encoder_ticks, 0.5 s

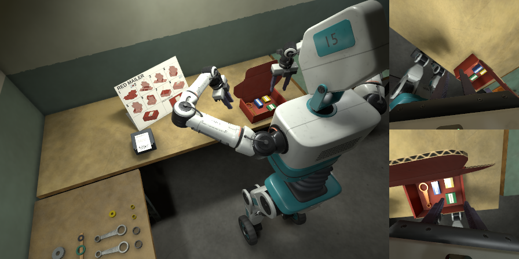R joints 115 32 -117 98 -70 74 -106, 470 -151 951, 0 0 -100, -27 -96 0, 62. L joints 112 51 -114 100 -55 68 -85, 450 164 977, -8 -42 -90, 83 -53 17, 33. Torso joints 353. Base. Camera -308 573 1895, 58 -15 -80, -34 -94 -7
3354,2411,713,3164,1247,2892,844,62,3325,2625,753,3181,1427,2826,1079,33,353,0,0,2048

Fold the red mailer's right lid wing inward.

3410,2413,682,3021,1322,2959,1169,28,3234,2599,782,3025,1597,2719,1255,40,354,0,0,2048
